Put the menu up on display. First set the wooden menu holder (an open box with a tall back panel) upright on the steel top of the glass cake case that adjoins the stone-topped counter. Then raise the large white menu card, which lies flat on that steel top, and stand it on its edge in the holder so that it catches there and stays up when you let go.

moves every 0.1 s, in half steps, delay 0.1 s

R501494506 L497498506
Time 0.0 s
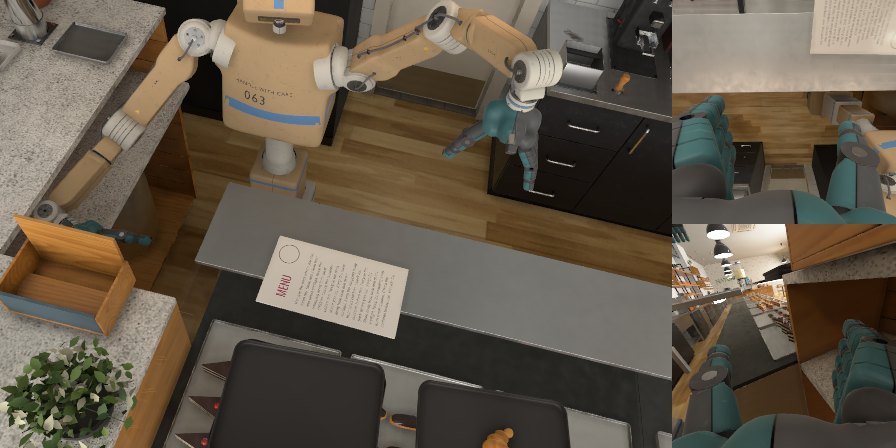C555 R379845441584507447447521418157t500404681i543593684m514593684r486593684l457593684e368813541 L613731459500600501402500521156t500597680i543407683m514407683r486407683l457407683e587694533

L498498505
L502502504496498502500
L504510500494496506500
L511518496491492509500
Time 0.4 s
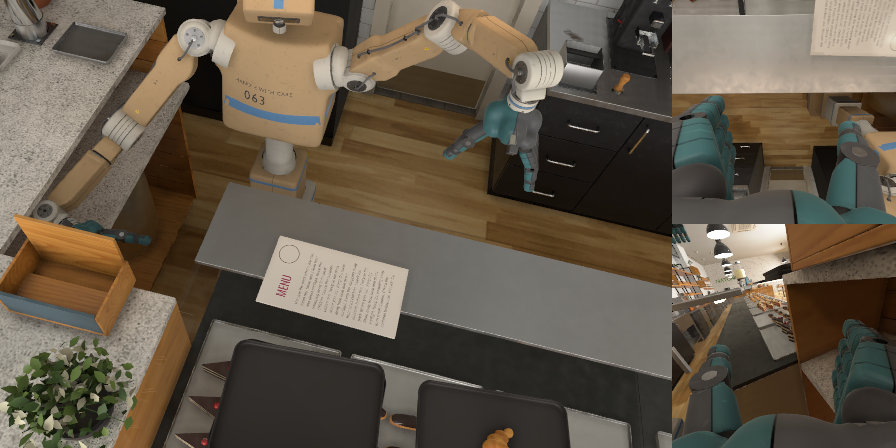C555 R379845441585507447447521418157t500404681i543593684m514593684r486593684l457593684e368813541 L614732458498600499402498520156t500597680i543407683m514407683r486407683l457407683e588695533

L518526488487490514500
R503496505 L520534482483486518500
L522542477479484520500
L520546471478482526500
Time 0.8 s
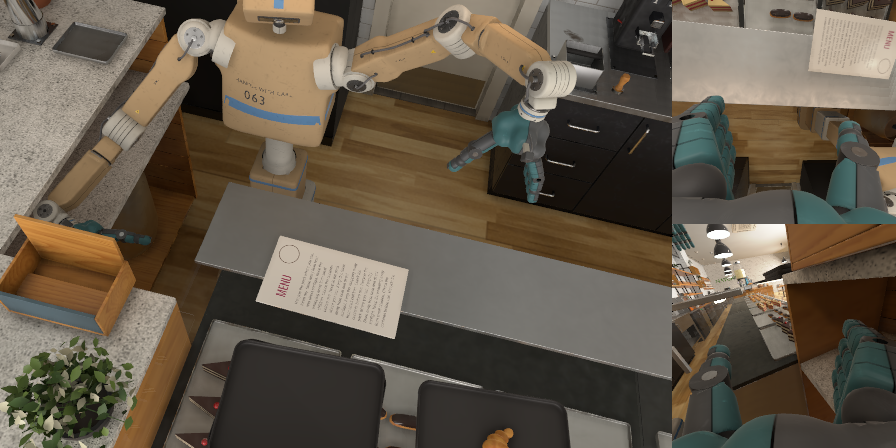C555 R379845441585507447447521418157t500404681i543593684m514593684r486593684l457593684e368813541 L618740453486598486401487511156t500597680i543407683m514407683r486407683l457407683e597701536

L516550466478478530500
L512554459475474534500
L505554454475472538500
L498554451476472543500
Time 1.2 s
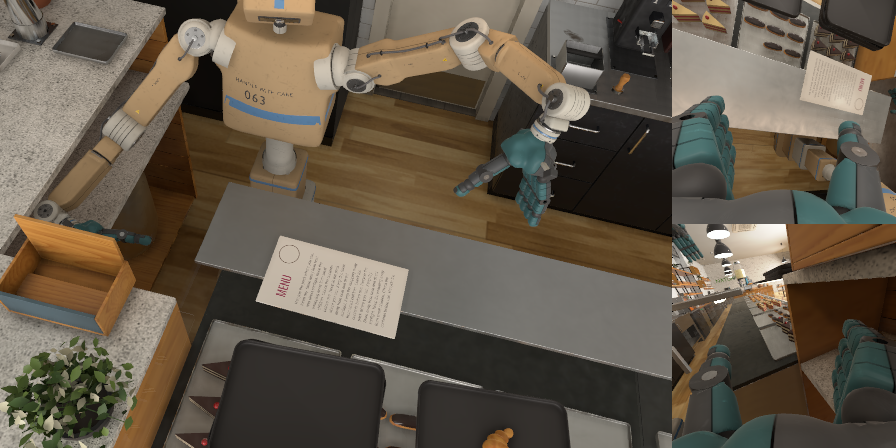C555 R379845441585507447447521418157t500404681i543593684m514593684r486593684l457593684e368813541 L621752442466588466407463497156t500597680i543407683m514407683r486407683l457407683e610713539

L489552447477470546500
L480550443479470550500
L475544441481470553500e539588501
L468540442483470557500e538598500
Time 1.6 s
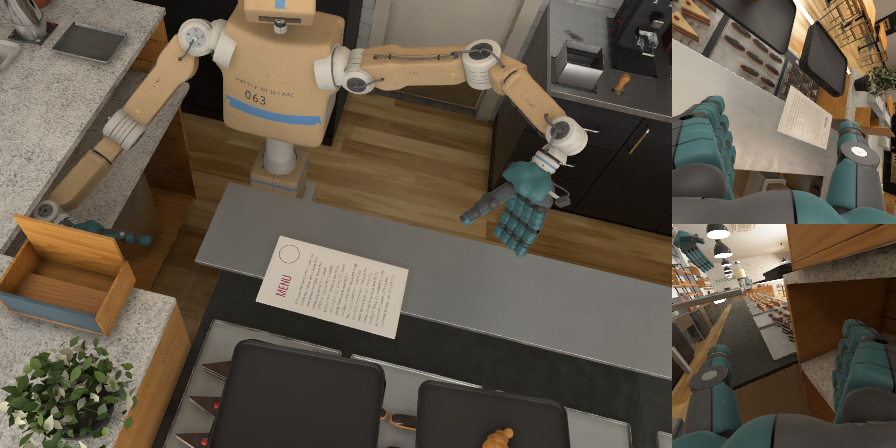C555 R379845441584507447447521418157t500404681i543593684m514593684r486593684l457593684e368812541 L618764428447565445430430485156t500597680i543407683m514407683r486407683l457407683e620731541

L460532444486472558500e531600494
L457528446489474559500
L454522450490476558500
L454516452494480556500
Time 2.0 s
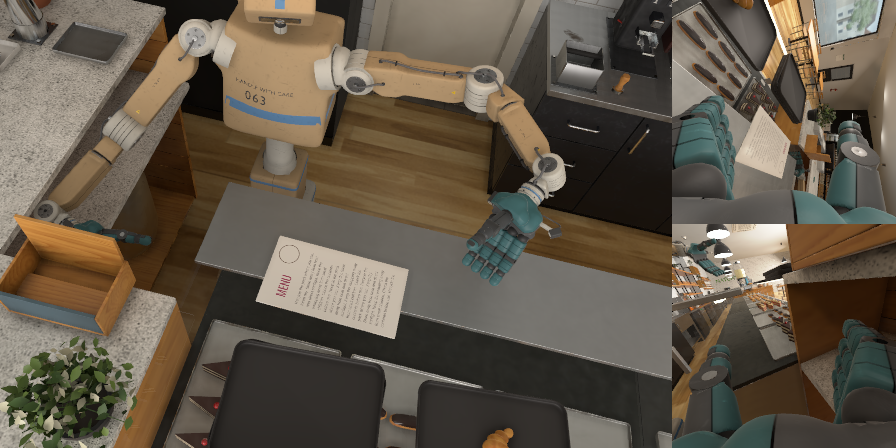C555 R379845441584507447447521418157t500404681i543593684m514593684r486593684l457593684e368813541 L610771413438534429470406482156t500597680i543407683m514407683r486407683l457407683e625751540

L454510457497482554500
L454506461500486550500
L457504467499488544500
L461502471499490539500
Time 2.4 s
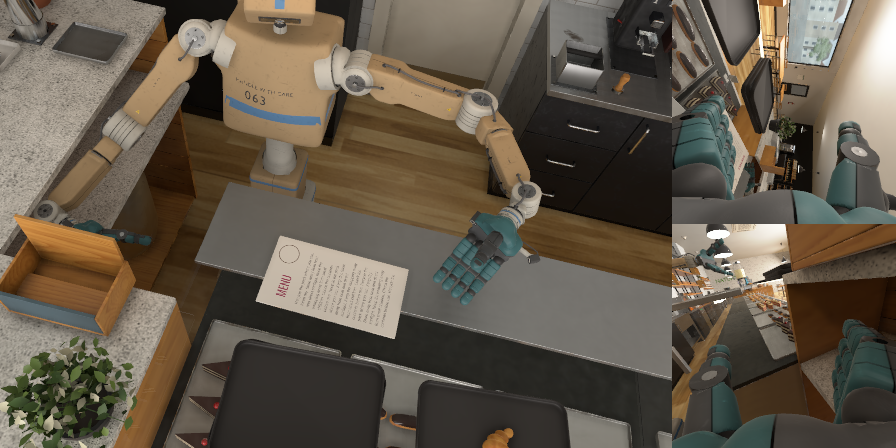C555 R379845441584507447447521418157t500404681i543593684m514593684r486593684l457593684e368813541 L601773403438510422509402481156t500597680i543407683m514407683r486407683l457407683e624768536

L466498480500492534500
L472496486501494527500
L478496494502496520500
L487498498501498511500
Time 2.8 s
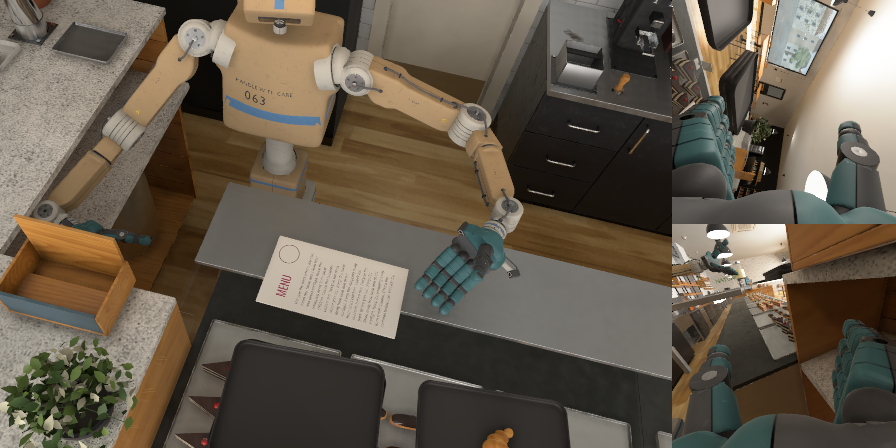C555 R379845441584507447447521418157t500404681i543593684m514593684r486593684l457593684e368813541 L595773398440498420529406481156t500597680i543407683m514407683r486407683l457407683e622776534

L493496504500500504500
hold
hold
hold
hold
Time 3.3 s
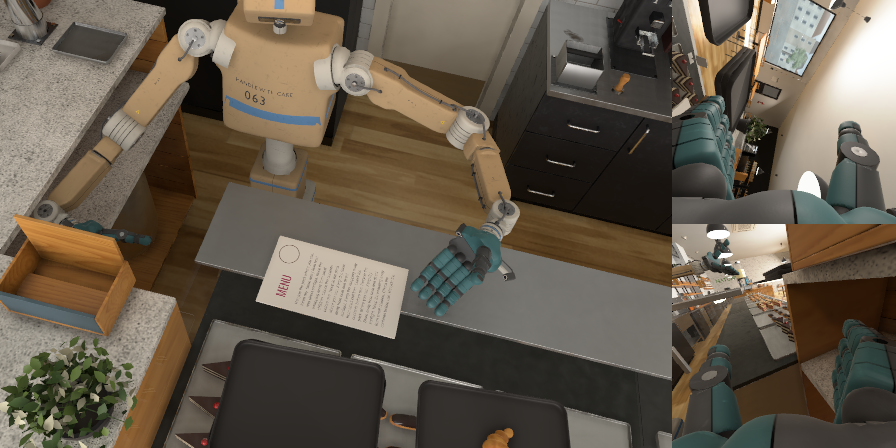C555 R379845441584507447447521418157t500404681i543593684m514593684r486593684l457593684e368813541 L594774397441496419533408480156t500597680i543407683m514407683r486407683l457407683e622778533

hold
L496492509
L495492512
L496492514
hold
L499496507
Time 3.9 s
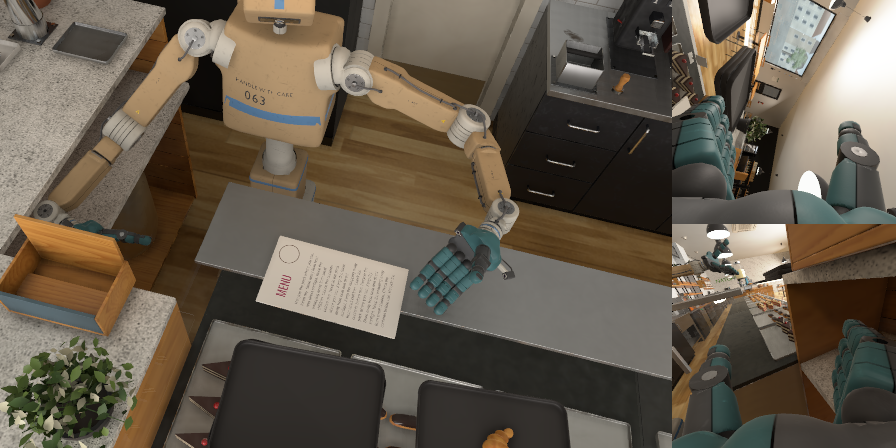C555 R379845441585507447447521418157t500404681i543593684m514593684r486593684l457593684e368813541 L594773398441496419533408480156t500597680i543407683m514407683r486407683l457407683e622777534

hold
hold
L489496508501494506500
L478500510503488514500
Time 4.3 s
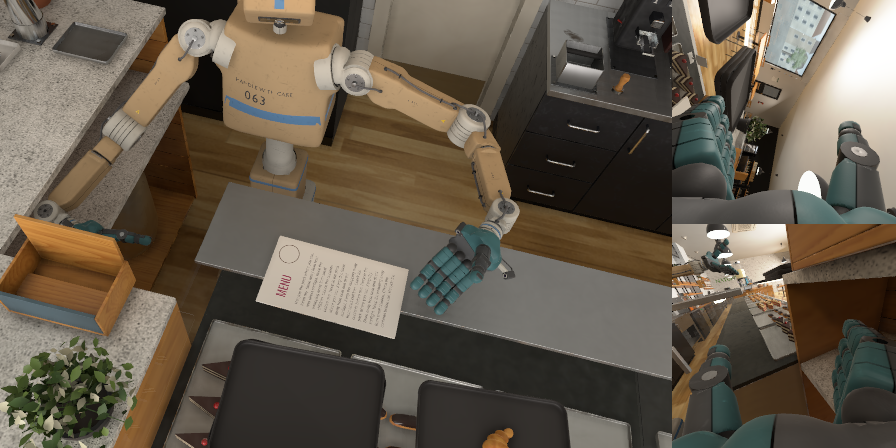C555 R379845441584507447447521418157t500404681i543593684m514593684r486593684l457593684e368813541 L594773397442496419534408481156t500597680i543407683m514407683r486407683l457407683e623777535

L472506506506484519500
L469514501509482525500
L468520499510480527500
L470522500512478526500
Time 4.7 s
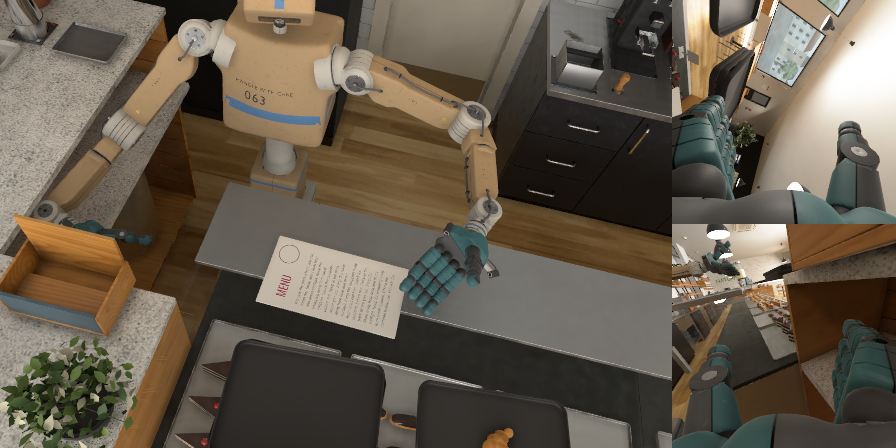C555 R379845442584507447447521418157t500404681i543593684m514593684r486593684l457593684e368813541 L589775397451492413548414481156t500597680i543407683m514407683r486407683l457407683e623778538

L478516505509484520500
L485508510508490514500
L490506515507492510500
L488508516507494508500
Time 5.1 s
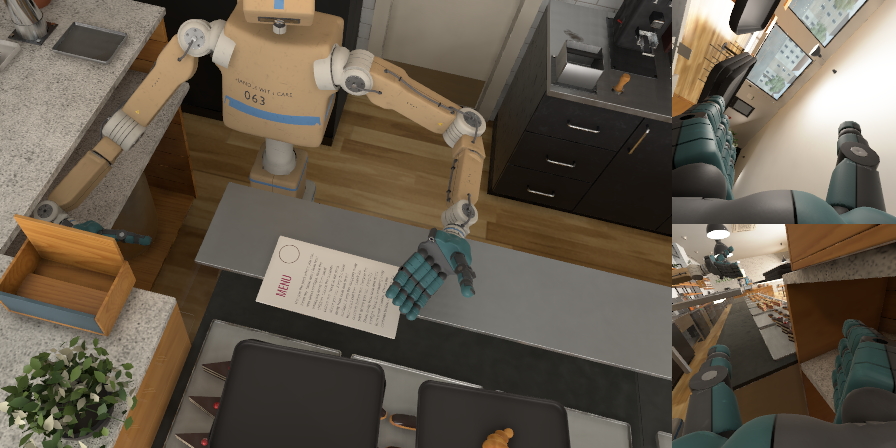C555 R379845441585507447447521418157t500404681i543593684m514593684r486593684l457593684e368813541 L584780394465492407564425482156t500597680i543407683m514407683r486407683l457407683e622785538

L491508516507494508500
L491498516503492510500
L490496515502488512500
L486504517505486513500
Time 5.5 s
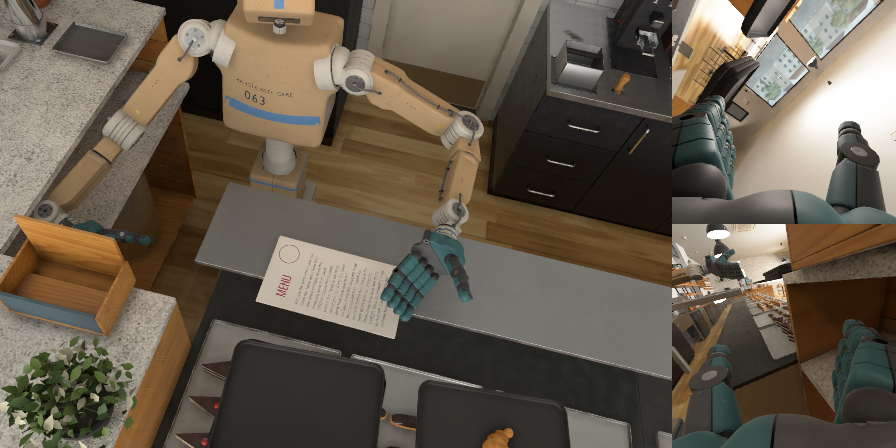C555 R379845441584507447447521418157t500404681i543593684m514593684r486593684l457593684e368813541 L582782393471494404570431483156t500597680i543407683m514407683r486407683l457407683e620789537

L486508517509488516500
L482510512511486519500
L477512508514482522500
L472512506517480523500
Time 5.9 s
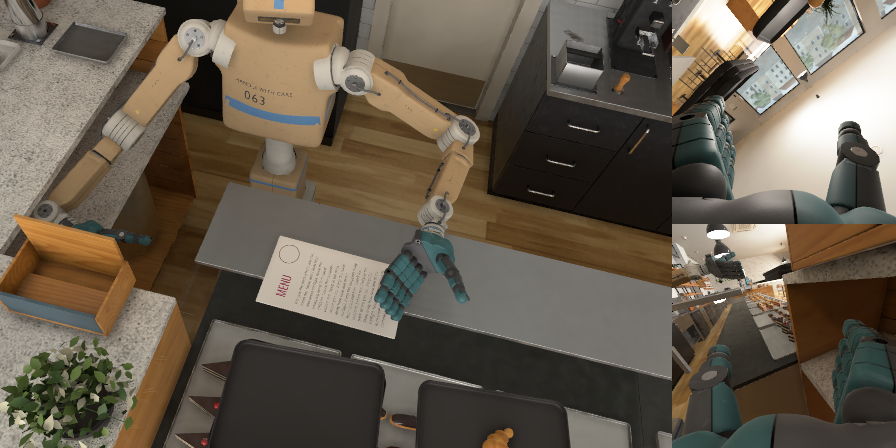C555 R379845441584507447447521418157t500404681i543593684m514593684r486593684l457593684e368813541 L578785394483497401581442488156t500597680i543407683m514407683r486407683l457407683e617795536

L469512506518482524500
L466510505518482524500
R501494506 L466508505518482524500
L466508505521482525500
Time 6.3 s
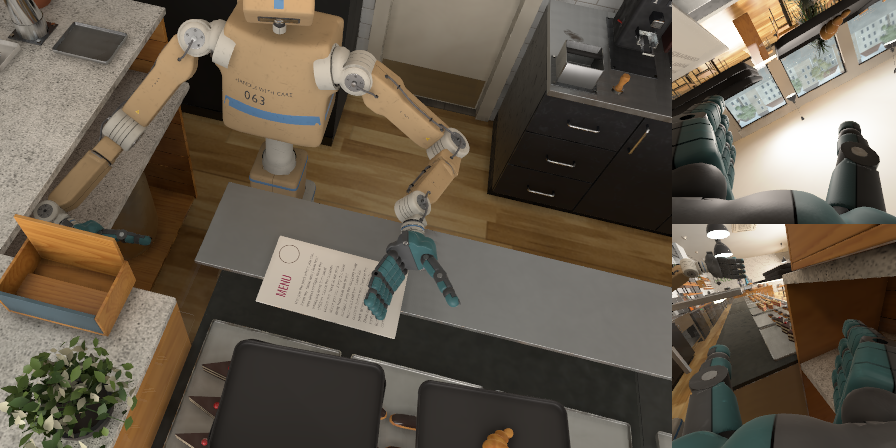C555 R379845441584507447447521418157t500404681i543593684m514593684r486593684l457593684e368813541 L571788394497509400591459494156t500597680i543407683m514407683r486407683l457407683e610805530

L466510505521482525500
L466510505521484523500
L469512506521484523500
L471512505521482523500
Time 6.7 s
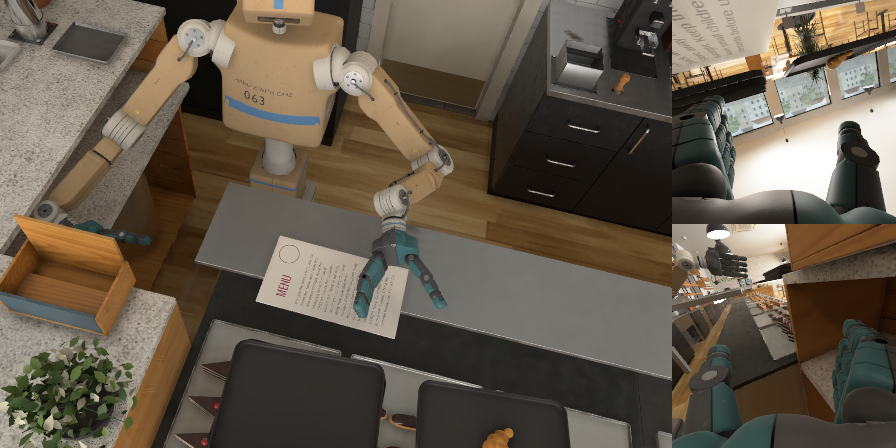C555 R379845441584507447447521418157t500404681i543593684m514593684r486593684l457593684e368813541 L565792394506523403597475500156t500597680i543407683m514407683r486407683l457407683e601810522

L472512504521482523500
L470512503521482523500
L470512503521482523500
L469512501521480523500
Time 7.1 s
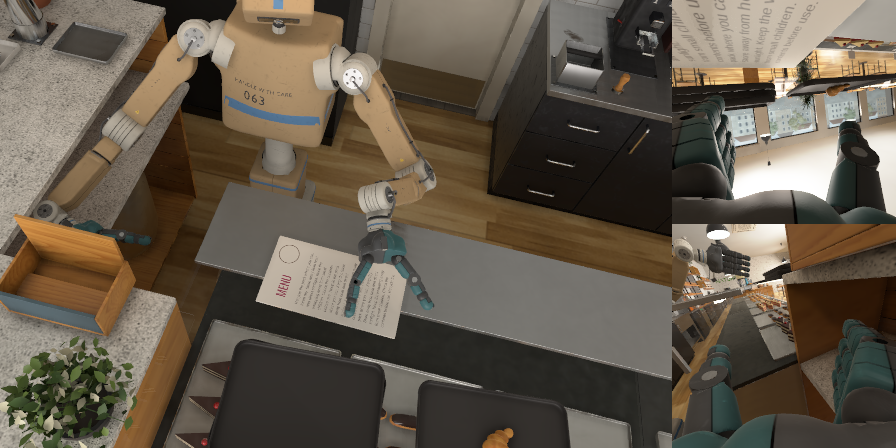C555 R378845441584507447447521418157t500404681i543593684m514593684r486593684l457593684e368813541 L557796395514542410599493512156t500597680i543407683m514407683r486407683l457407683e585815509

L467510502523480522500
L462510502523480522500
L456508503522480520500
L453506505521480518500
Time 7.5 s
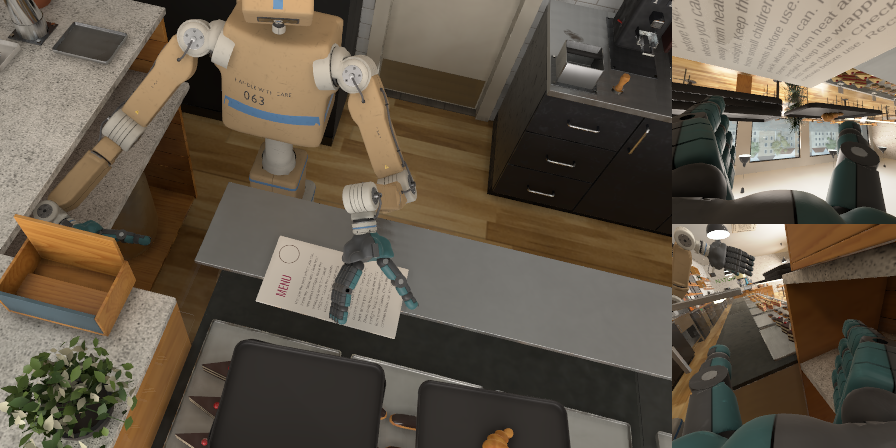C555 R378845441584507447447521418157t500404681i543593684m514593684r486593684l457593684e368814542 L550799395518557420597504525156t500597680i543407683m514407683r486407683l457407683e573814500

L450504509521480518500
L457510510517484514500
L471522509511490508500
L504502498500500500500
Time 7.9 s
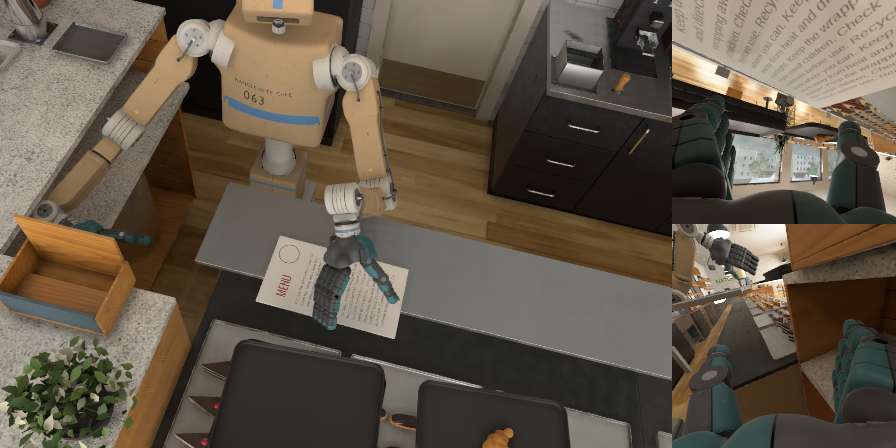C555 R378845442585507447447521418157t500404681i543593684m514593684r486593684l457593684e368814542 L542801396521569431592511538156t500597680i543407683m514407683r486407683l457407683e560811493

R506494503
R506494506
L502498504
hold
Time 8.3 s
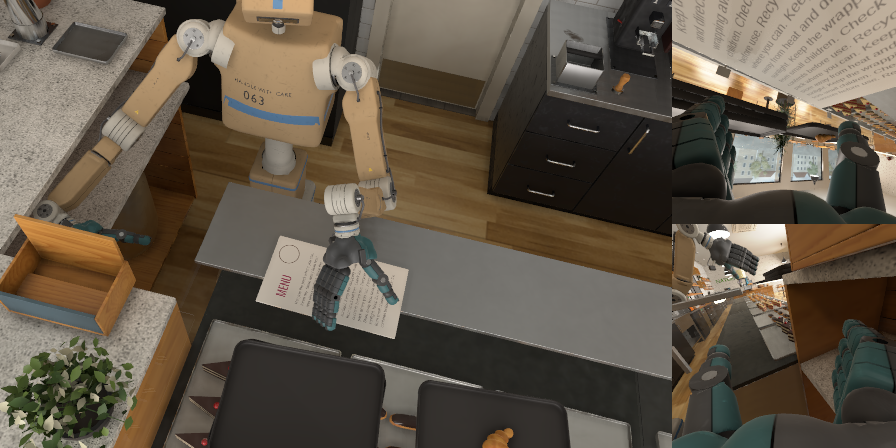C555 R378845441584507447447521418157t500404681i543593684m514593684r486593684l457593684e368813541 L541801396521569431592510538156t500597680i543407683m514407683r486407683l457407683e560812493

L500498500500504500500
L498496492496512500500
L495496487492520502500
L494496485489526501500
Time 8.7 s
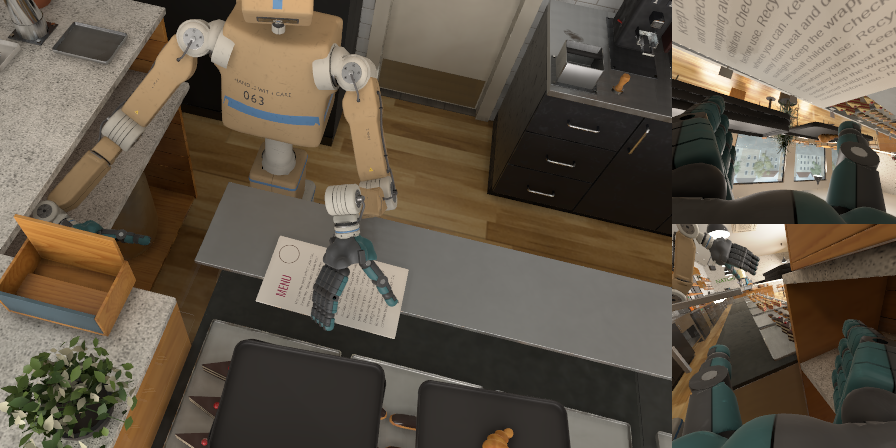C555 R378845441585507447447521418157t500404681i543593684m514593684r486593684l457593684e368813542 L541801395518568429593511534156t500597680i543407683m514407683r486407683l457407683e561812493

L495502487489526501500
L497516490492520502500
L497526495494512501500
R505494504 L499528498
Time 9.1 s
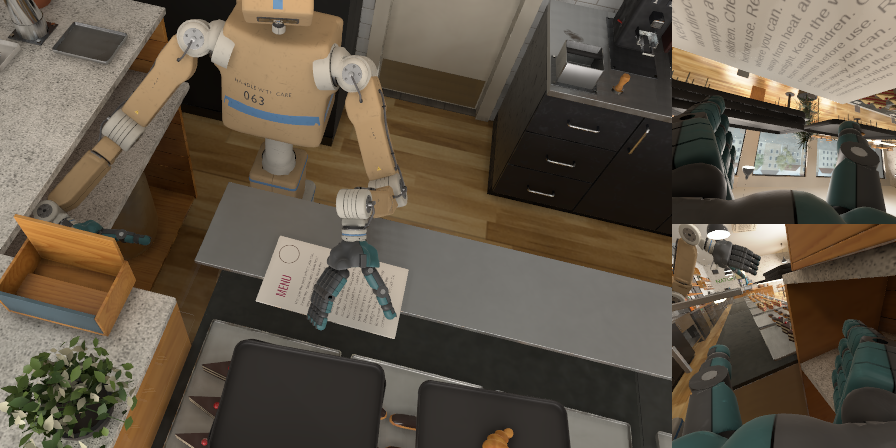C555 R378845442585507447447521418157t500404681i543593684m514593684r486593684l457593684e368814542 L539804391504563423598514516156t500597680i543407683m514407683r486407683l457407683e569814498

L500520500498502501500
L502508504
hold
hold
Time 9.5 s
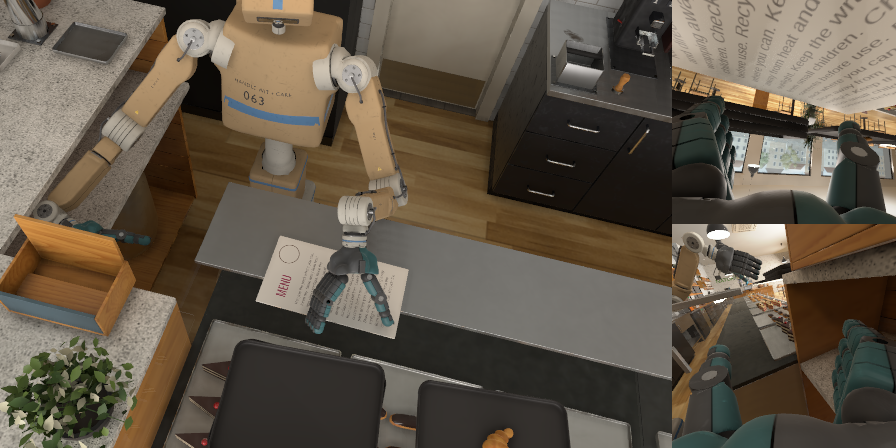C555 R378845441585507447447521418157t500404681i543593684m514593684r486593684l457593684e368814542 L538808390502562422598514514156t500597680i543407683m514407683r486407683l457407683e569816500

hold
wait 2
L504498500
L505498497
hold
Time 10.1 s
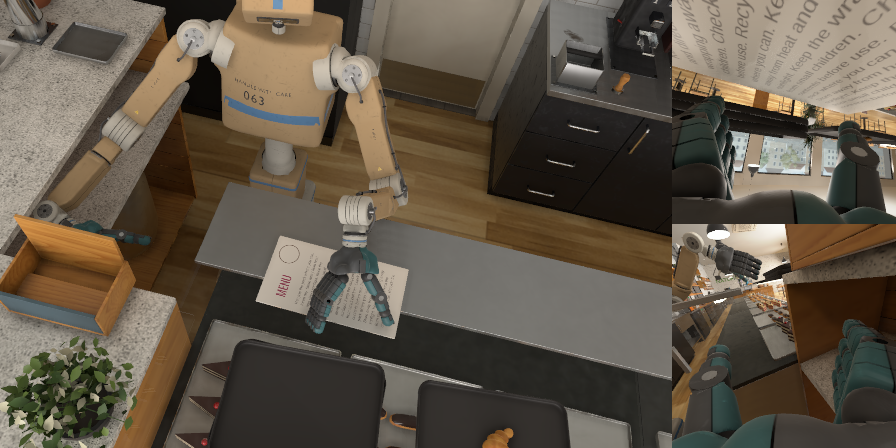C555 R378845441585507447447521418157t500404681i543593684m514593684r486593684l457593684e368814542 L539808390502563422598514514156t500597680i543407683m514407683r486407683l457407683e569816500

hold
hold
L500504504
L498518508
L498524508
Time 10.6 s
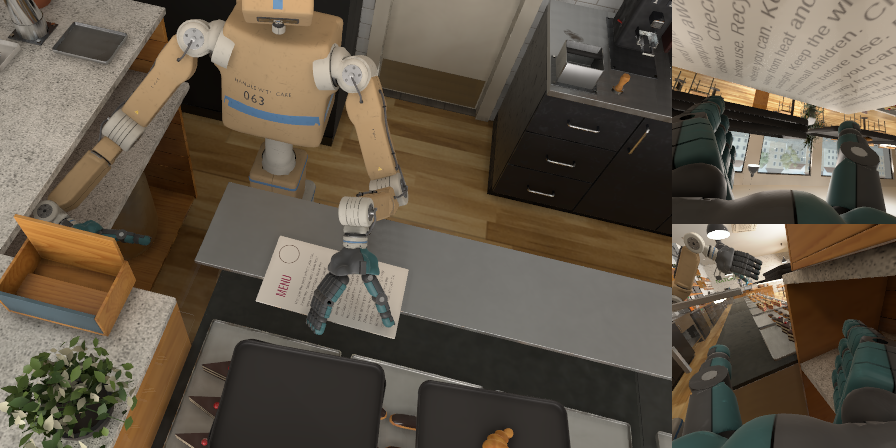C555 R378845441585507447447521418157t500404681i543593684m514593684r486593684l457593684e368814542 L539809390502563422598514514156t500597680i543407683m514407683r486407683l457407683e569816500

L498522505
L502516504
L504512503499500498500
L508512507500502500500
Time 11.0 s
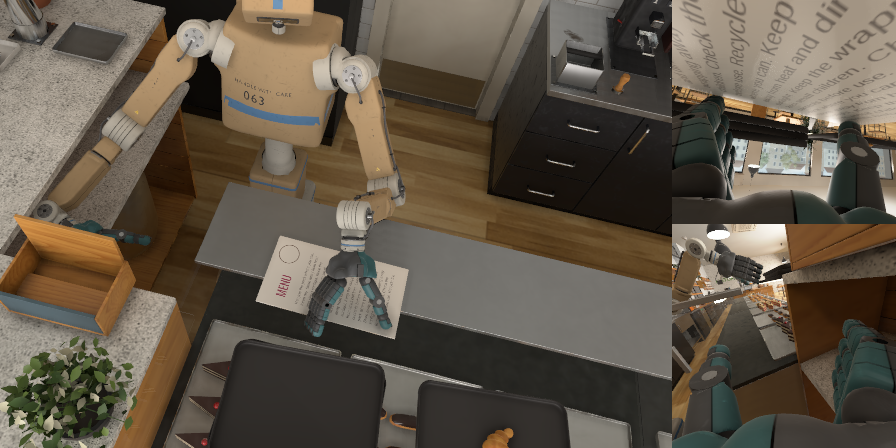C555 R378845442585507447447521418157t500404681i543593684m514593684r486593684l457593684e368814542 L538814391502562422598514514156t500597680i543407683m514407683r486407683l457407683e568820503

L515512510502506499500
L528512519504510498500
L543512529504516500500
L560512536504522500500
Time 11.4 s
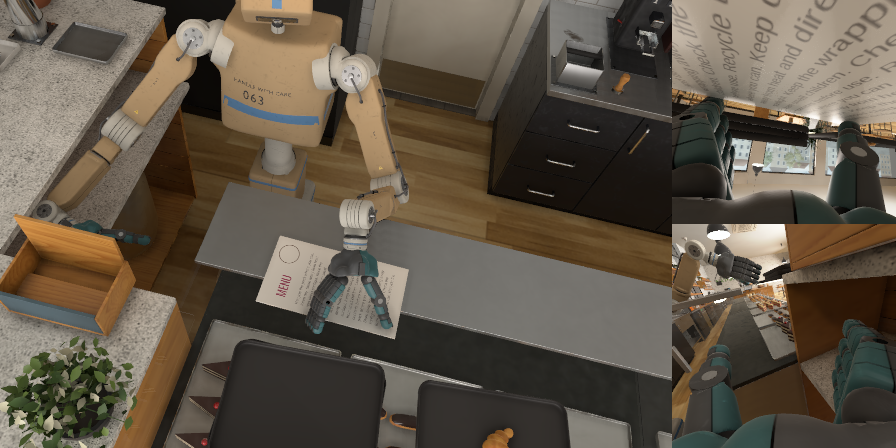C555 R378845441585507447447521418157t500404681i543593684m514593684r486593684l457593684e368813541 L540814393498562421599514508156t500596681i543406683m514406683r486406683l457406683e578818506

L572512536506528499500i500502501
L577512538508532498500
L579512537508534498500
L580512538505534497500
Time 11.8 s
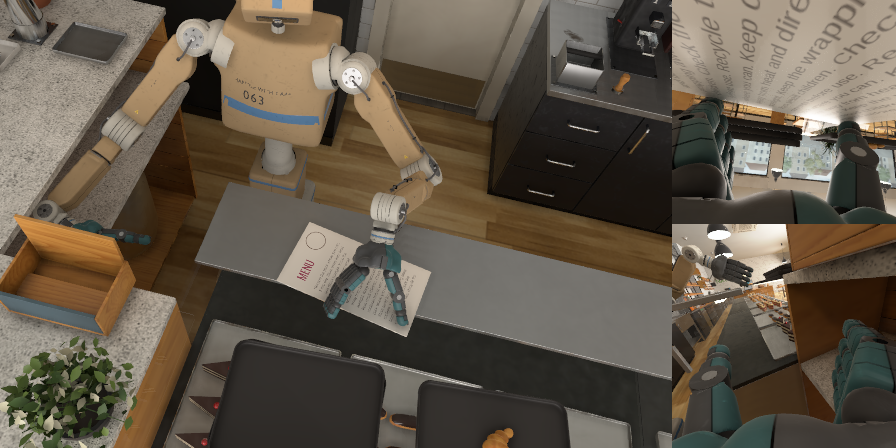C555 R378845442585507447447521418157t500404681i543593684m514593684r486593684l457593684e368813541 L553814400482564425598514488156t500596681i543405683m514405683r486405683l457405683e603803518

L581512540505534497500i500503502
L583512544507532496500
L586512544507532496500i500504502
L584510545505532497500t500501500
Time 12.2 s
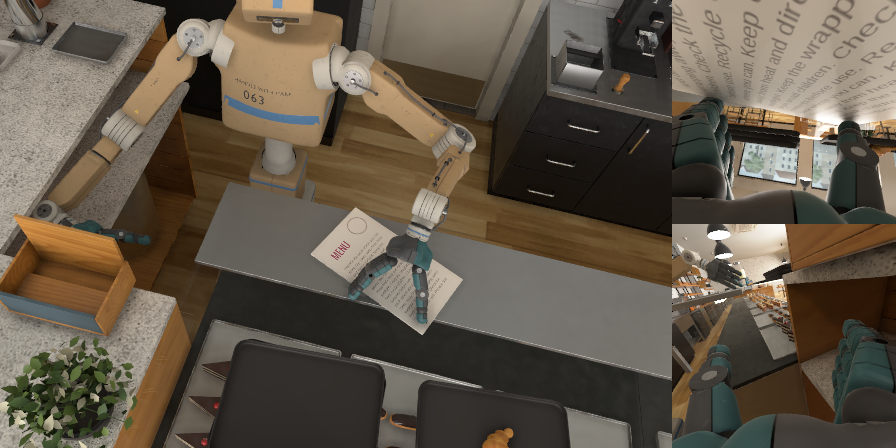C555 R378845442585507447447521418157t500404681i543593684m514593684r486593684l457593684e368813541 L568813408466566433593513465156t500596681i543405683m514405683r486405683l457405683e619783531

L584510545504532495500i500505502
L582510546504532495500
L581508549504532495500
L573508547503530496500t500501499i500505502
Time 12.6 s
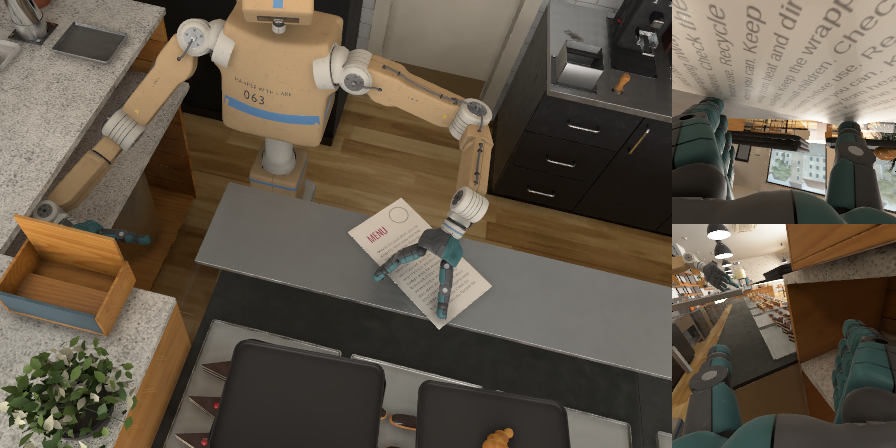C555 R378845442585507447447521418157t500404681i543593684m514593684r486593684l457593684e368813541 L584813417452568445582513445156t500597680i543406683m514406683r486406683l457406683e624770537

L561508542502526495500i500505502
L549508535502520495500
L536508528502514495500i500506502
L522506520500510496500
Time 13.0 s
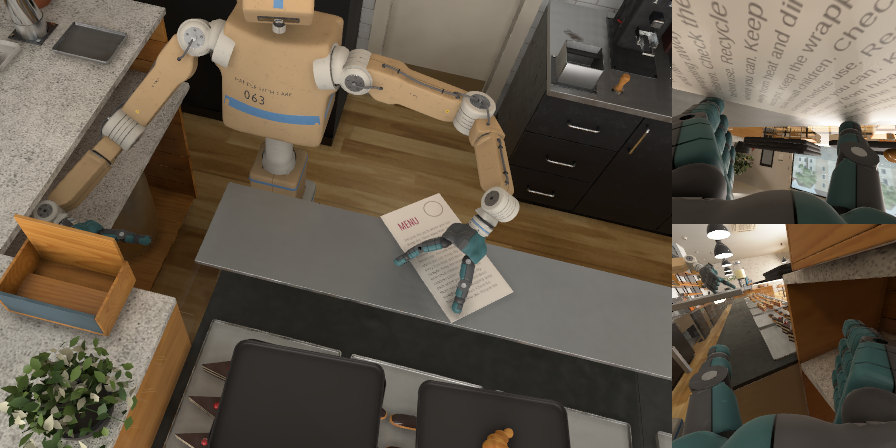C555 R379845442585507447447521418157t500404681i543593684m514593684r486593684l457593684e368813541 L596813424444569454572513432156t500597680i543406683m514406683r486406683l457406683e625768537

Lt500499500
hold
hold
L502476508t500495501i500506501m500504500r500504500l500504500
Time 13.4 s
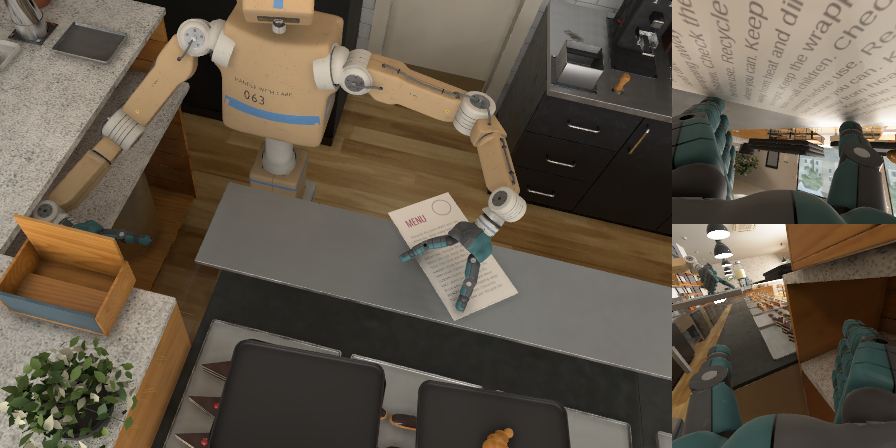C555 R379845442585507447447521418157t500404681i543593684m514593684r486593684l457593684e368813541 L597813425444570456571513431156t500597679i543406683m514406683r486406683l457406683e624768537

L497448506499504498500t500489501i500510500m500509500r500509500l500509500
L462440500498508501500t500487501i500512500m500512500r500512500l500512500
L425452493496512502500t500488500i500511500m500511500r500511500l500511500
L402464487495516503500t500489500i500511500m500511500r500511500l500511500
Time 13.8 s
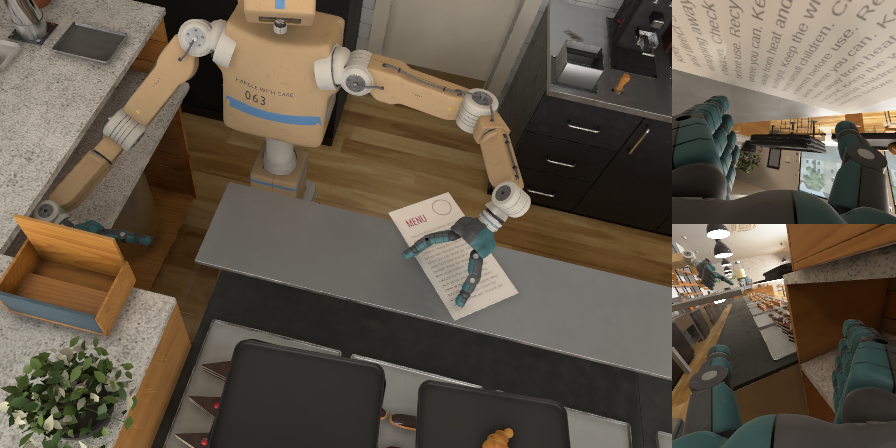C555 R379845442584507447447521418157t500404681i543593684m514593684r486593684l457593684e368813541 L593805424442569458568513428145t500587681i543417684m514417684r486417684l457417684e624766534

L398468485495516503500t500490500i500511500m500511500r500511500l500511500
L400468484493514504500t500490500i500511500m500511500r500511500l500511500
L404466486493514504500t500490500i500511500m500511500r500511500l500511500
L405464488493514504500t500490500i500511500m500511500r500511500l500511500
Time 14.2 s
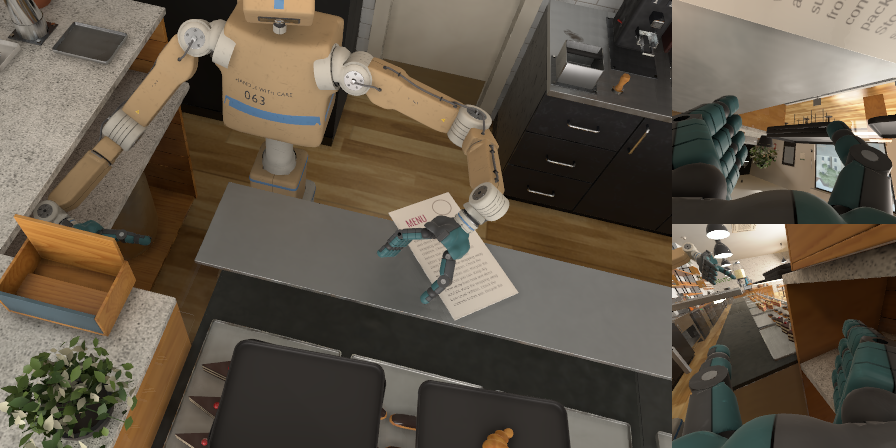C555 R379845441584507447447521418157t500404681i543593684m514593684r486593684l457593684e368813541 L570798419436567462559512420121t500576681i543429684m514429684r486429684l457429684e618775524

L405462488492512502500t500490500i500511500m500511500r500511500l500511500
L403464489492512502500t500490500i500511500m500511500r500511500l500511500
L403464489492510502500t500490500i500511500m500511500r500511500l500511500
L403464489492510502500t500490500i500511500m500511500r500511500l500511500
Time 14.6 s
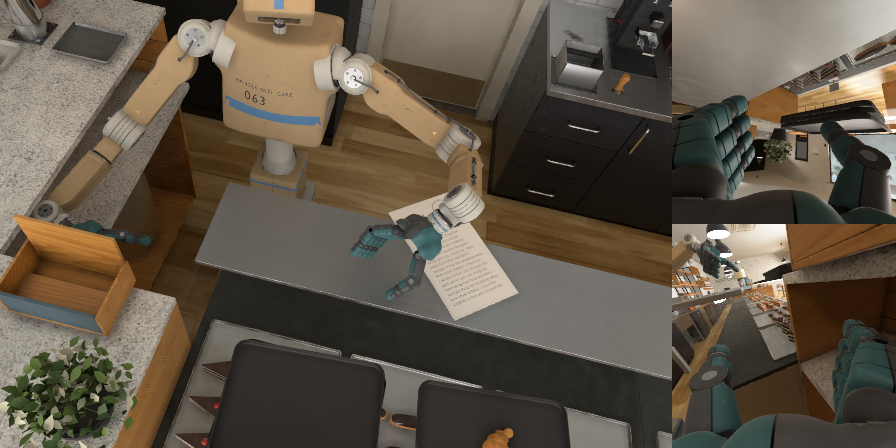C555 R379845441584507447447521418157t500404681i543593684m514593684r486593684l457593684e368813542 L549791416431564465551508414099t500566681i543442684m514442684r486442684l457442684e609782512

L402464492492510502500t500490500i500511500m500511500r500511500l500511500
L401466494492510502500t500490500i500512500m500512500r500512500l500512500
L402468496492510502500t500490500i500511500m500511500r500511500l500511500
L401470497492508502500t500489499i500505499m500505499r500505499l500505499
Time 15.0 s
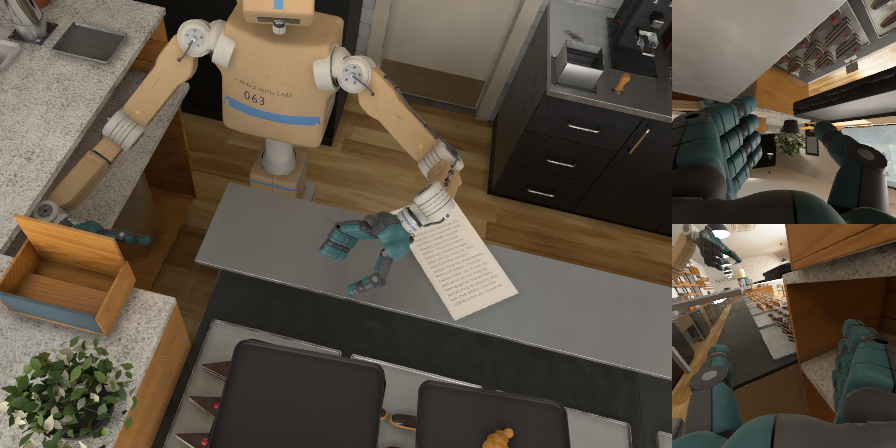C555 R379845441584507447447521418157t500404681i543593684m514593684r486593684l457593684e368814542 L527784413428561467544504410076t500557681i543455684m514455684r486455684l457455684e596788500

L402470499493508504500t500489499i500505499m500505499r500505499l500505499
L401472502495508503500t500494500i500501500m500501500r500501500l500501500
L399474503494508501500t500494499i500505500m500505500r500505500l500505500
L400476504493508499500t500498500i500501500m500501500r500501500l500501500
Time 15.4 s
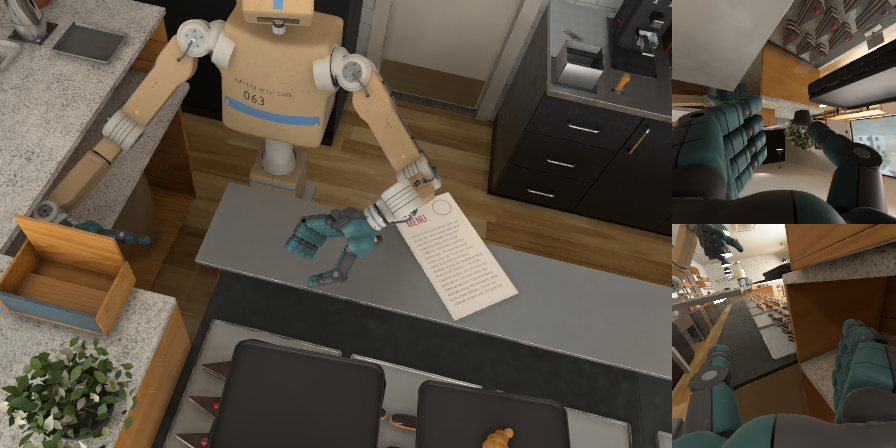C555 R378845441584507447447521418157t500404681i543593684m514593684r486593684l457593684e368814542 L505779412425559469538500408061t500547681i543460683m514460683r486460683l457460683e579792490

L401476506494508501500t500498500
L402476508494508501500t500491499i500503500m500503500r500503500l500503500
L403478510494508501500t500498500i500499500m500499500r500499500l500499500
L401478511494508501500t500497500i500501500m500501500r500501500l500501500
